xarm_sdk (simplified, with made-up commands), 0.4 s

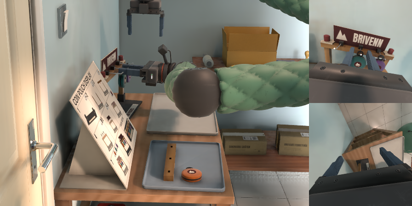R 831 -420 226, 0 0 -100, -100 9 0, 110. L 867 -133 156, 99 -10 2, -10 -100 -1, 37. Camera 597 1504 611, 10 -94 -33, -99 -10 1
right.set_servo_cartesian([830.9, -419.8, 225.8, -179.8, 0.0, -95.3])
right.set_gripper_position(850)
left.set_servo_cartesian([867.2, -132.9, 156.1, -27.4, -88.9, -158.3])
left.set_gripper_position(287)

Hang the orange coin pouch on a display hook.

right.set_servo_cartesian([830.8, -419.6, 226.0, -179.8, 0.0, -95.3])
left.set_servo_cartesian([856.4, -131.0, 156.1, -24.1, -88.9, -161.6])
